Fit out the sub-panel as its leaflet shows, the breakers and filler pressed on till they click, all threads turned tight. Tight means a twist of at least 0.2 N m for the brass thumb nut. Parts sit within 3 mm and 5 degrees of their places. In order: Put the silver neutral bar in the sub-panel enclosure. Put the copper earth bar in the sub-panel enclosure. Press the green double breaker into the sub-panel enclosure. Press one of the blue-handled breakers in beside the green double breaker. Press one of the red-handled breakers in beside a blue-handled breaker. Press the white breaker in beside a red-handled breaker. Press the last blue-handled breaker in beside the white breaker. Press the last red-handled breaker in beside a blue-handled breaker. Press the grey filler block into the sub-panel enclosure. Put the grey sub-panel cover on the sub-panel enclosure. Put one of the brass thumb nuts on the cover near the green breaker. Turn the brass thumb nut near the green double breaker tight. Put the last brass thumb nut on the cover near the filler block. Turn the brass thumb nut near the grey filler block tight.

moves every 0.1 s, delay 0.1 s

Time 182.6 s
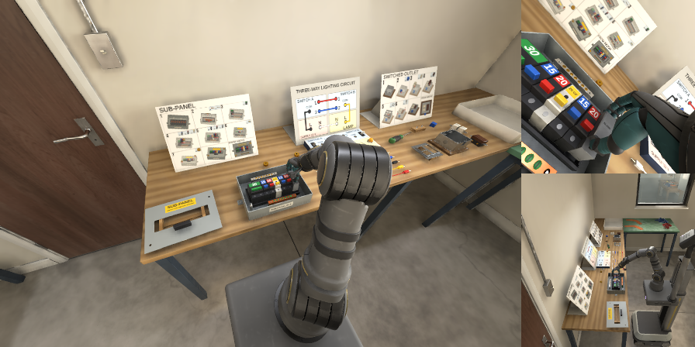C547 R533648385499600500467500595043t512510605i518566605m504566605e535552301

R500508500
R500507500
R500507501
R500506501t501517497i500491499
hold
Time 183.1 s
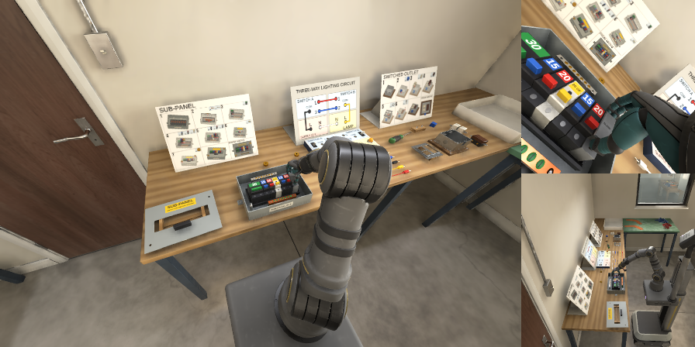C547 R533651385499600500467500595043t512510605i518566605m504566605e536553302

hold
hold
R500500501
hold
hold
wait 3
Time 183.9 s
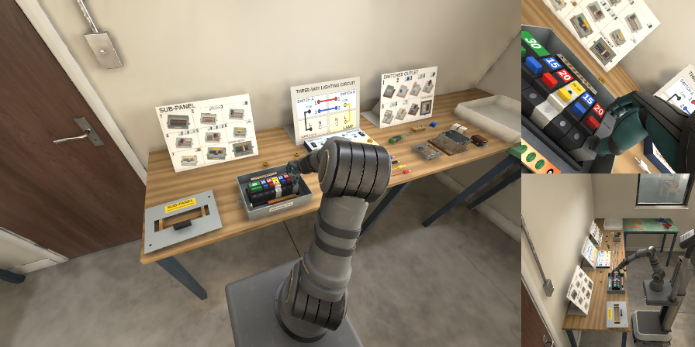C547 R533651385499600500467500595043t512510604i518566605m504566605e536553303

R500504500t501513498i499493499m500495499
R500507500t500504500i500498500m500499500
R500509500t500499500i500501500m500501500
R500510500t500499500i500502500m500502500
R500511500t500498500i500503500m500503500
R500511501t500498500i500504500m500504500
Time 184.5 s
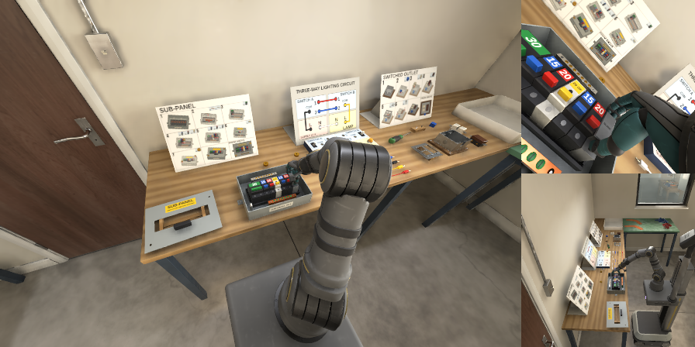C547 R533651386499600500468499595045t512509604i518566605m504566605e536554304

Rt500496500i500505500m500505501
R500511501t500495500i500506500m500505501
Rt500494501i500507501m500506502
Rt500493501i500508501
Ri500508501m500507502
Rt500492500i500508500m500508501
Rt500488500i500512500m500512501
R499510501t500481499i500519499m500519500
